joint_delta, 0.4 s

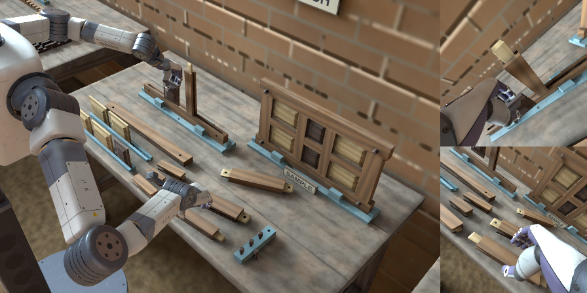R joints -41 60 7 119 52 -33 12, 347 -350 56, -3 17 -98, 98 21 0, 52, tips 15 13 125, 21 80 125, 4 80 125, -12 81 122, -27 83 109. L joints 72 26 -88 86 43 -68 66, 636 77 159, -6 3 -100, -100 4 6, 12, tips 16 -34 125, 21 -62 125, 4 -60 126, -12 -57 121, -28 -58 109. Torso joints 740. Base. Camera -209 -1052 1098, 52 54 -66, 72 -69 1

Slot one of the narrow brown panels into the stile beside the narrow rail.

R499499501501499500501499t500500500i500500500m500500500r500500500l500500500 L479472503419471572478488t499488497i500506498m499504499r501502499l500500500
